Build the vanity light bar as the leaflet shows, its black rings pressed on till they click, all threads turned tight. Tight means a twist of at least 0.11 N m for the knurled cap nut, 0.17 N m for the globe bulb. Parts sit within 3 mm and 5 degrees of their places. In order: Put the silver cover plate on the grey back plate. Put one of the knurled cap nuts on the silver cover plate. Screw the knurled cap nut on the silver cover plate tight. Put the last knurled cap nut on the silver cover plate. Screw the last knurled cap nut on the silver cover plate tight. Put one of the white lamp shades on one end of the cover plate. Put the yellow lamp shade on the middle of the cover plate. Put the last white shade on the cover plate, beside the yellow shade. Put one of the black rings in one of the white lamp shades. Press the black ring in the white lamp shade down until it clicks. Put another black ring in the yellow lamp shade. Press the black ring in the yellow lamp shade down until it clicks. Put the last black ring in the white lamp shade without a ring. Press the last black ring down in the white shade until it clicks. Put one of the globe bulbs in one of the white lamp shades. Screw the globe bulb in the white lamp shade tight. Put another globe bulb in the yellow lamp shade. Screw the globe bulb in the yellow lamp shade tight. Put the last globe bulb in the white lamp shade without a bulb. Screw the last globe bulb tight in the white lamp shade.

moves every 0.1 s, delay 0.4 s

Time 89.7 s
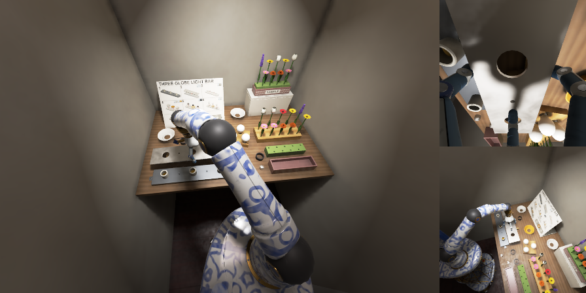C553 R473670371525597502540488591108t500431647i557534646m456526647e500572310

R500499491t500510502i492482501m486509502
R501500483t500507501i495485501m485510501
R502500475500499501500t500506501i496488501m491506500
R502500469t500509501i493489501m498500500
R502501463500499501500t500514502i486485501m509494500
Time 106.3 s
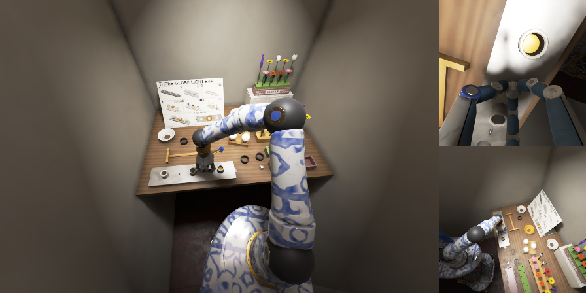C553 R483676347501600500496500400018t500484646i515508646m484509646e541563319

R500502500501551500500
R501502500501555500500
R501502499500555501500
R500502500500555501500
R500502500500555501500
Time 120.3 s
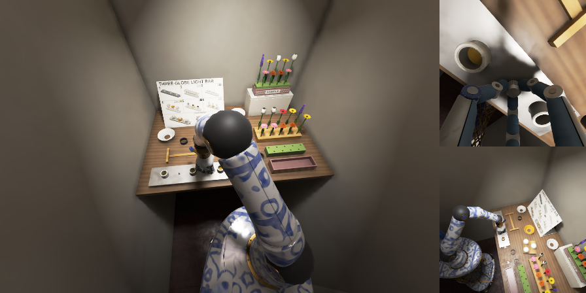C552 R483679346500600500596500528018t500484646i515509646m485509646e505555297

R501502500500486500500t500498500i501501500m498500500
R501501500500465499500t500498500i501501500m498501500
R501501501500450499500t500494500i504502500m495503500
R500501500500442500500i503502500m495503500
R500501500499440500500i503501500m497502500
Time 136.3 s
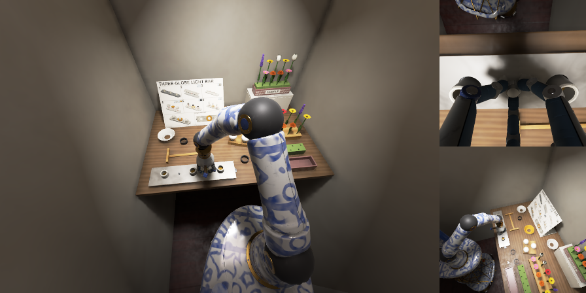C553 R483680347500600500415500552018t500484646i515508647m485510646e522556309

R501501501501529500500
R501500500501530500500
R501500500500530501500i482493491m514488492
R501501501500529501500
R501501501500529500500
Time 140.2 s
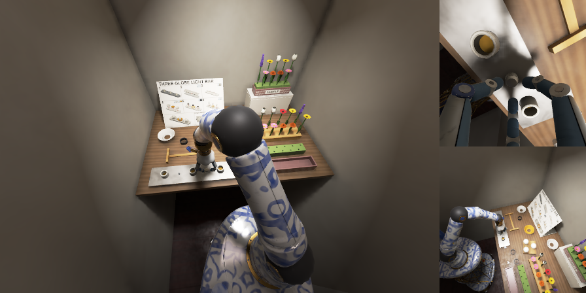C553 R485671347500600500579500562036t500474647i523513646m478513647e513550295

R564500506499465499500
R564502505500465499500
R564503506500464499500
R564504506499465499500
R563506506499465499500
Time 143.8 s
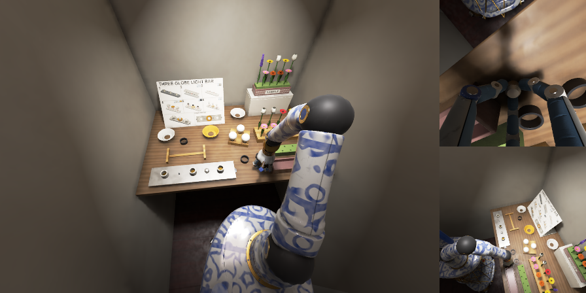C553 R560686355501600500446500584020t500483647i516509646m484509647e558555310

R499493499500498500500
R495485499500494500500
R484481498500486500500
R470482497500477500500
R455483496500467500500
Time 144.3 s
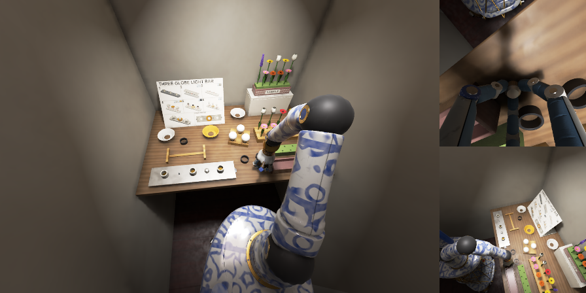C553 R560685355501600500446500584019t500483646i516509646m485509646e558554309

R445485494499461500500
R438487493499458500500
R435489494500456501500
R434490493500456501500
R434491493500456500500
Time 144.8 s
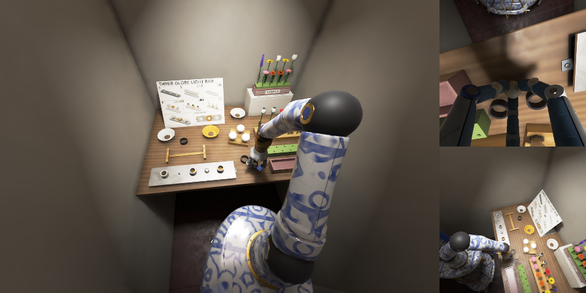C553 R546676354501600501418500557018t500483646i516509646m485509646e554549304

R434493494499456500500
R434494493499456500500
R434495494500456500500
R434496493500456501500
R434498493500456501500
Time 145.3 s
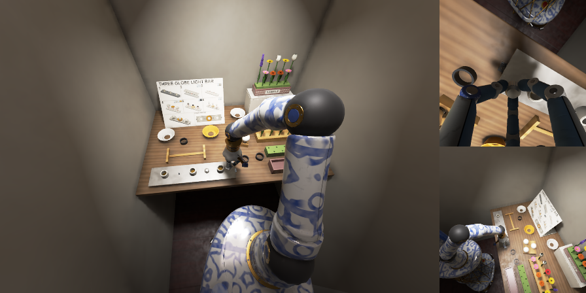C552 R509669350500600500403501474018t500483646i516509646m485509646e543548304

R434499493500456500500
R433501493500456500500i488491493m514491492
R435504493500457500500
R443509494500461501500
R453513495500467501500
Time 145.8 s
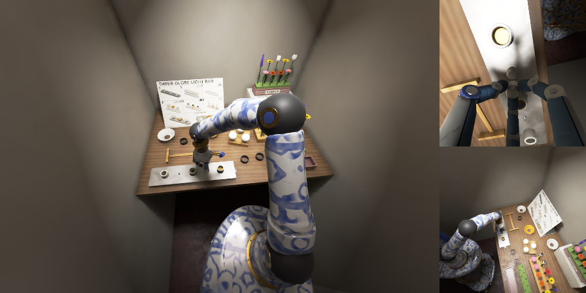C553 R474667346500600500452500413018t500483646i516509646m485509646e531556312

R469517497501475501500
R483517499501483501500
R494511500500491501500
R499505500500497500500
hold
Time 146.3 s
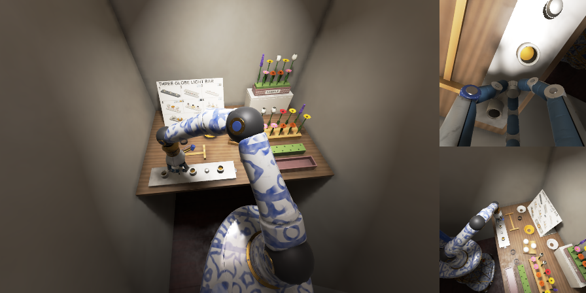C553 R448672342500600499514499401018t500483646i516508646m485509646e516571318

hold
hold
R500501500i487493493m513490492
R500503499
R500507499
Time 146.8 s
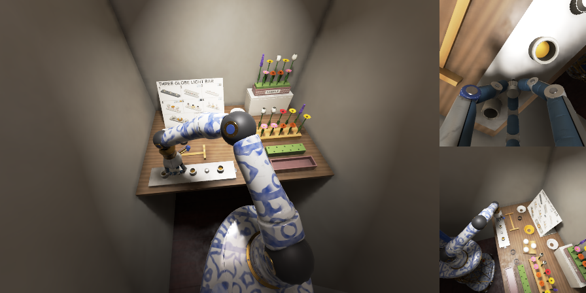C553 R446674342500600500522500402018t500483646i516508646m485509646e514573319

R500511500500502501500
R500510500500508501500
R500507500500517500500
R500504500500533500500
R500502501500547501500
R501502500500554501500
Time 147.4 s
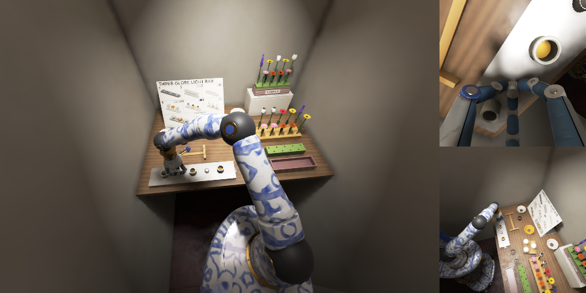C553 R446677342499600500520500402018t500483646i516509645m485509646e514575320

R500502501500555500500
R501502501500556500500
R501501501500556501500
R501502500500556501500
R501502501500555500500
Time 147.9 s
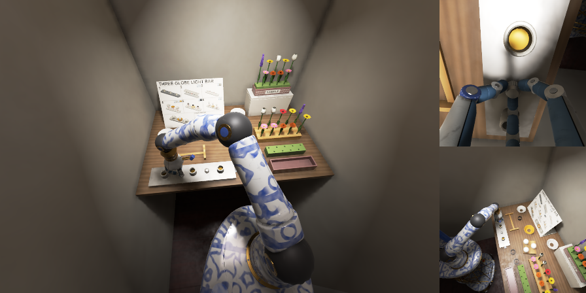C552 R446679342499600500450500413018t500483646i516509645m485509646e509572316

R501503500500555500500
R501503500500556501500
R501502500500556501500i487491493m512489493
R501502500500556501500
R501502500500555500500
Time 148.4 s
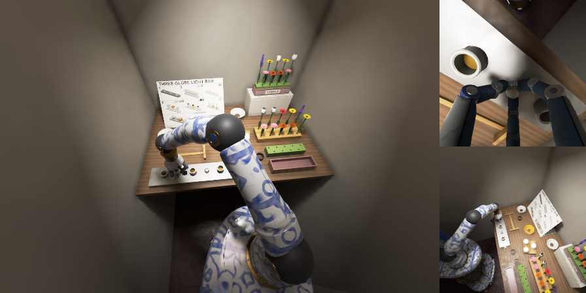C552 R446679342500600500400500495018t500484646i516509646m486509646e503568310

R501502500499555500500
R501502500499556501500
R501502499500556501500
R501502499500555500500
R500503499500555500500
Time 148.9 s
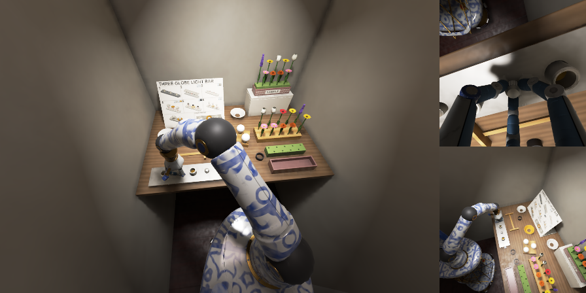C552 R446679342500600500441500581018t500483646i517508646m486509646e497566303

R500502499500556500500i486493493m511489493
R500502499500556501500
R500503499500555501500
R500502499500555500500
R500502500500555500500
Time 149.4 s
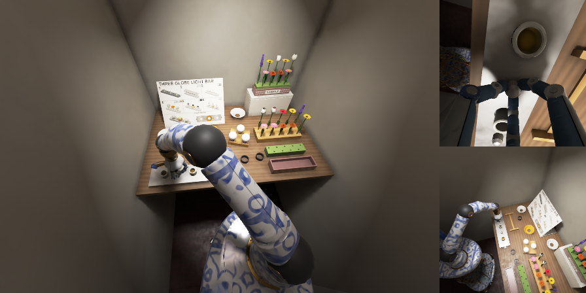C552 R446680342499600500536500593018t500483646i517508646m486509646e491566297

R500503500500552500500
R500502500500534500500
hold
hold
hold
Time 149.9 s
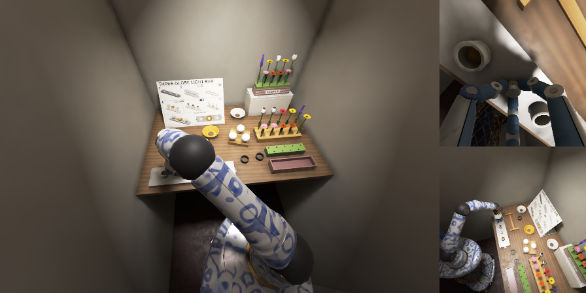C553 R446680342499600500598501521018t500483646i516508646m486509646e486567290

R500501500500507500500t500506497i494496497m506494497
R500499500500513500500t500501500i499500500m501500500
R500499500500503499500t500499500i501500500m499500500
R500500500500487499500t500499500i501501500m499501500
R500501500500466500500t500498499i501501499m498501499
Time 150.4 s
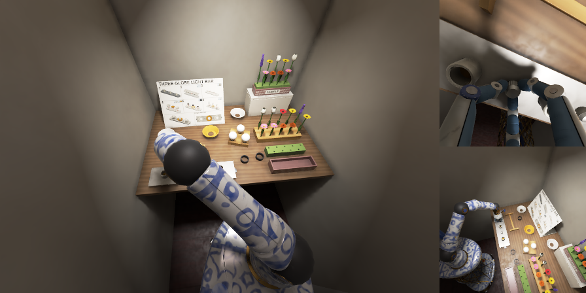C552 R446680342499600500600501500018t500483646i516508645m485508646e485568290

R500501501500450500500t500498499i502501499m498501499
R501501500500441500500t500496500i503502500m497502500
R500501500500440499500t500497500i502501500
R500500500500440499500m498501500
R500500500500440500500t500499500i501501500m498501500
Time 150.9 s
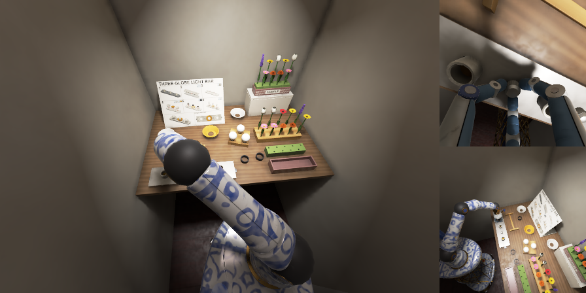C553 R446679342500600500598500522024t500480646i518510646m483510646e487567292

R500501500500440500500t500499500i501501501
R500501500499440499500
R500501500499440499500
R501501500500441499500
R501501500500441500500
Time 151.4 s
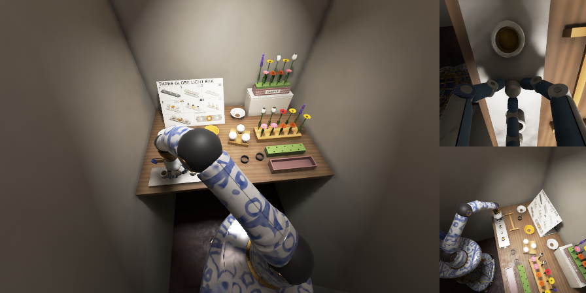C553 R446679342500600500527500596030t500477646i520511646m480512646e493566298

R500501500500440499500
R500501500499440499500
R500501499499440499500
R500501500499440499500
R500501500500441500500
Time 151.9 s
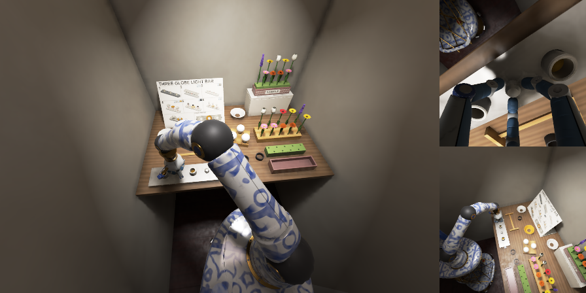C552 R446679342500600500428500570032t500476646i521512646m480512646e499567305

R500500500500441500500
R500501499500440499500
R500501500500440499500
R500501500500440499500
R501501500500440499500
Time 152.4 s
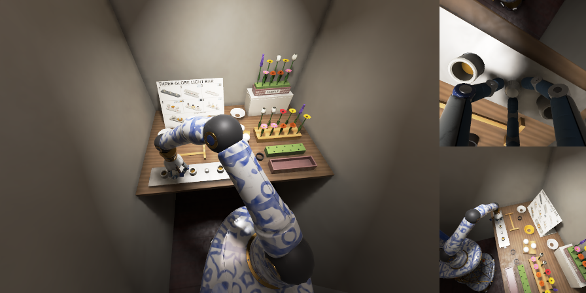C553 R446679342500600500404500471032t500476646i521512646m480512646e506569312

R500501500500443499500t500502500i498499500m501499500
R500501500499459500500t500504500i496498500m503498500
R500501499499477500500i496498500
R500501500500495500500t500504500i496498500m503498500
R500501500501511500500t500504500i496498500m503498500
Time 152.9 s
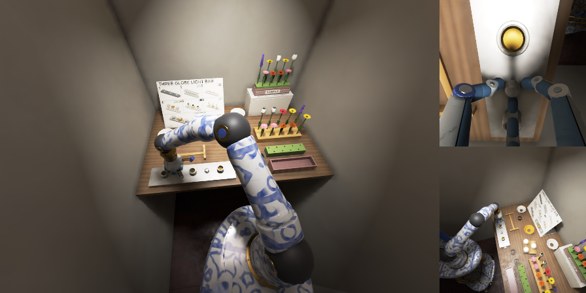C553 R446679342500600500481500402032t500476646i521512646m480512646e511573318

R500501500500532500500t500504500i496498500m503498500
R500501499500550501500t500499500i500500499m504498500
R500501500500558501500t500502499i497498498m502499499
R500501500500560501500t500507497i490495495m508495496
R501501500500560500500t500513495i485492493m512491493
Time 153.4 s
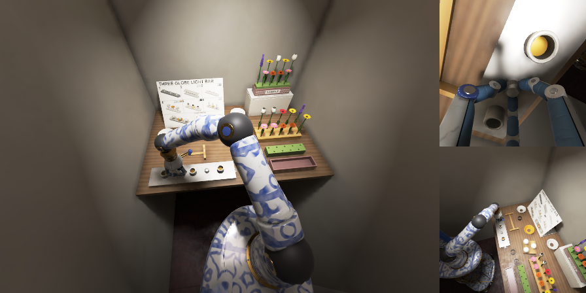C553 R446679342500600500498500400022t500481646i517509647m483510646e511573318

R501501500500560500500t500514494i484491492m514490492
R500501500501560501500i486491492m514490491
R500501500501560501500m514489491
R501501500500560501500
R501501500500560501500
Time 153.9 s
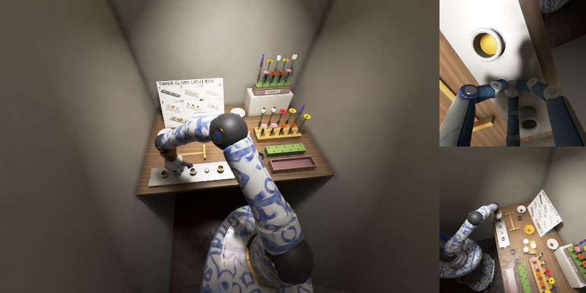C553 R446679342500600500413500451018t500483646i514509646m485510646e505569312

R501501500500560500500
R501501500500560500500
R501501500500560501500
R501501500500559501500
R501501499500559501500
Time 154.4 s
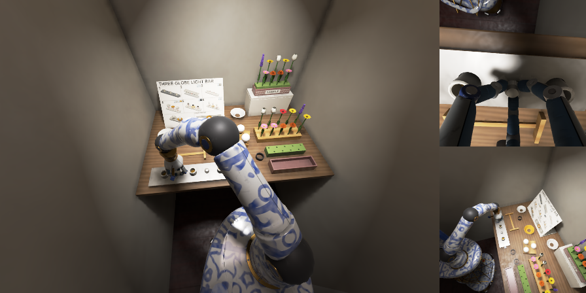C553 R446679342500600500415500553018t500483646i514509646m486510646e499567305

R500501499500560500500i487490493m512488492
R500501499500560500500
R500501499500560500500
R501501499501560501500
R500501499501560500500
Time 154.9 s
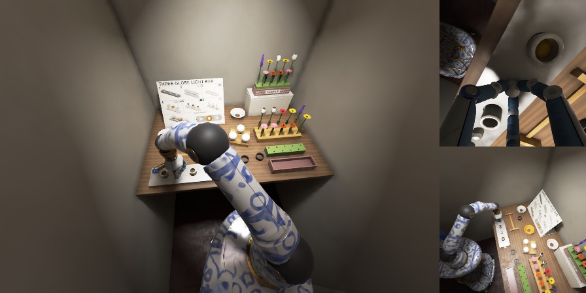C553 R446679342500600500506500600018t500483646i514509646m486509646e493566298

R500501500500560500500
R500501500500557501500t500510495i490492494m509491494
R500501499500543501500t500503498i497497498m503497498
R500501500500526500500t500499500i501500500m500501500
R500501500500506499500t500499500i501501500m499501500
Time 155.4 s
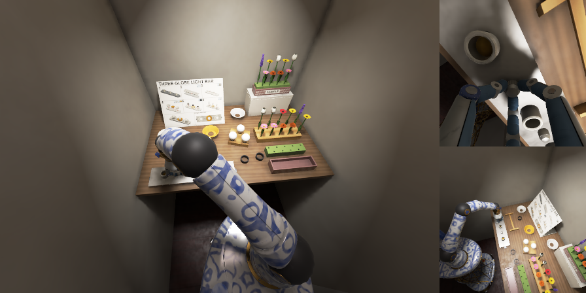C553 R446679342500600500586500551018t500483646i514508646m486509646e488567292

R500501500500487499500t500498500i501501500m498500500
R500501500500465500500t500498500i502501500m498500500
R500501500500449500500t500495500i505502500m496502500
R500501500500442500500t500496500i505502500m496502500
R500501500500440499500
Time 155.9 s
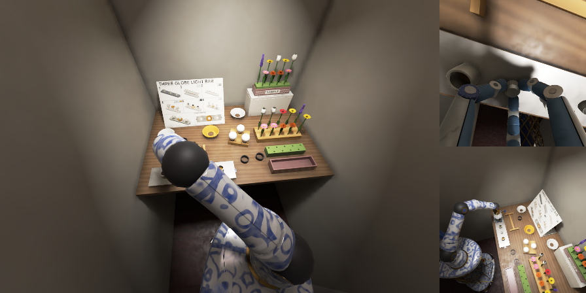C552 R446679342500600500600500493022t500481647i516510646m484511646e484568289

R500501500500440499500
R500501500500440500500m499500501
R500501500499440500500
R501500500499440499500
R500501500500440499500
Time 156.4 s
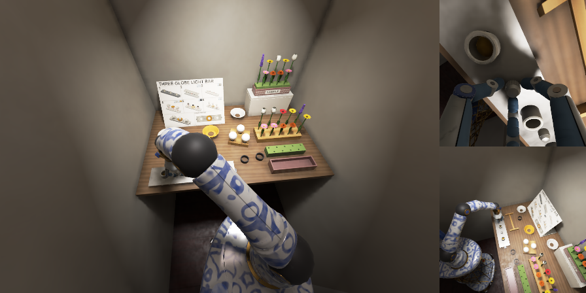C553 R446679342500600500565500576032t500476646i521512647m480512646e490566295

R500501500500441500500
R500501500500441500500
R501501500500440499500
R500501499500440499500
R500501500499440499500
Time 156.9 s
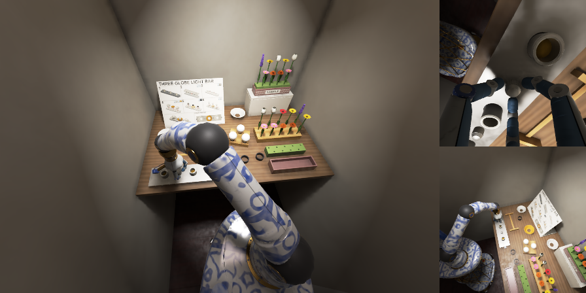C553 R446679342500600500464500593033t500476646i522512647m479512647e497566302

R500501500499440499500
R501501500500441499500
R500500500500441499500
R500501499500440499500
R500501500500440499500
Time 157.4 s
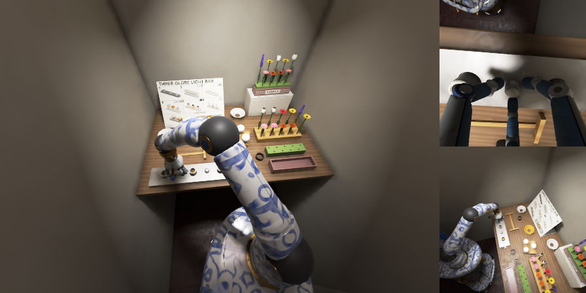C552 R446679342500600500401500512033t500476646i522512647m479512647e503568309

R500501500500440499500
R500501500499440499500
R500501500499443500500t500502500i498499500m503498500
R500501500500459500500t500505500i496498500m505497500
R500501499500476500500
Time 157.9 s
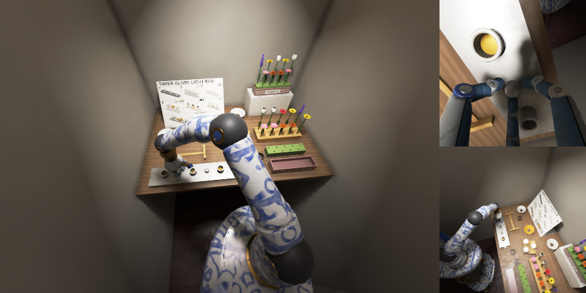C553 R446679342500600501442501419033t500476646i522512647m479512647e509571315

R500501499500490500500t500505500i496497500m505497500
R501501500500497500500t500505500i496497500m505497500
Rt500499500i496497500m505497500
Rt500501499i498499499m503498498
R500502500500501500500t500507497i493496496m509495495
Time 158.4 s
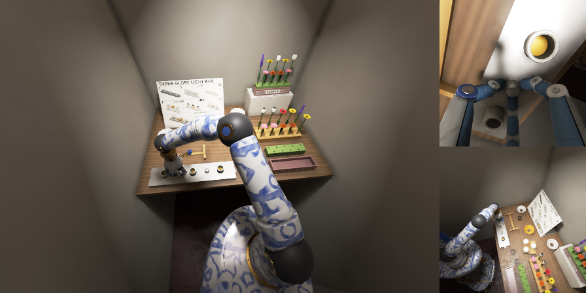C553 R446679342500600500509500400025t500480646i519511647m483510647e512574319

R500501501500506500500t500513495i487493493m514492492
R501501501500515500500t500514494i484491491m517490490
R501501500500533500500
R501500500500549501500
R501500500500558501500
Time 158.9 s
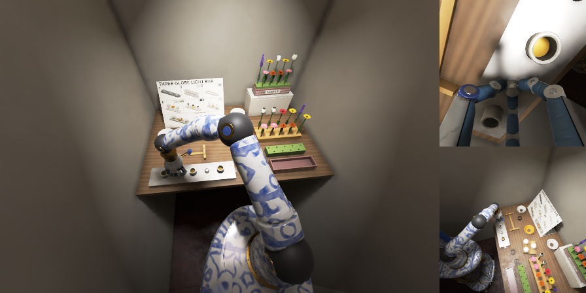C553 R446679342500600500509500400019t500482646i516509646m486509647e512574319

R501501500500560500500
R501501500500560500500
R501500500500560500500
R501500500500560501500
R501501500500560501500
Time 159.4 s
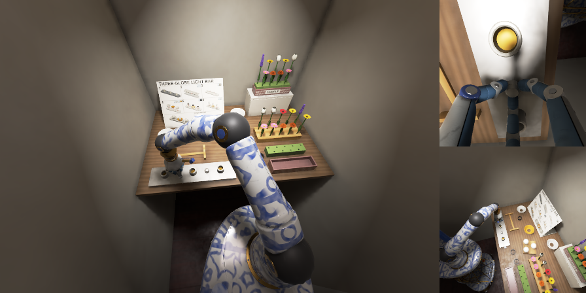C553 R446679342500600500433500426018t500483646i515509646m486509647e508571314

R501501500500560500500
R501501500500560500500m516488489
R500501500500560500500
R501501500500560500500
R500501499501560500500
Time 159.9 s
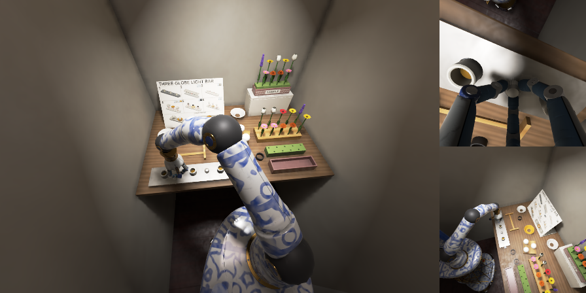C553 R446679342500600500401500513018t500483646i515509646m486509647e503568309

R500501499501560500500m515488490
R500501499501560501500
R500501500500560501500
R500501500500560501500
R500501500500559500500
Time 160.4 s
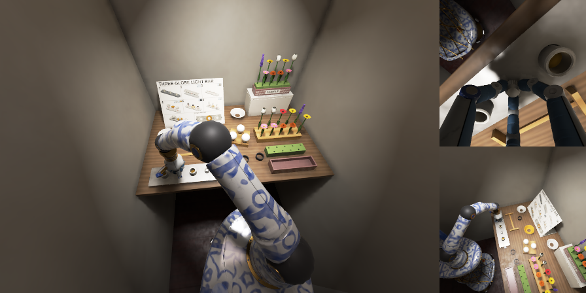C553 R446679342500600500475500597018t500483646i516509646m487509646e495566301

R500501500501559500500
R500501500501560500500
R500501500500560500500
R500501500500557500500t500509496i488493494m511491493
R500501500500544500500t500503499i496498498m504497498
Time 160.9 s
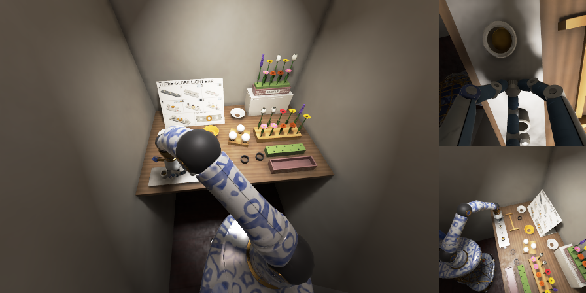C553 R446680342500600500573500568018t500483646i515509646m486509646e489567294

R500501500501527500500t500499500i501500500m499500500
R500501500500505500500t500499500i501501500m499501500
R500501500500487500500t500498500i501501500m499501500
R500501500500466500500t500498500i502501500m498501500
R500501500500449500500t500495500i504502500m495503500
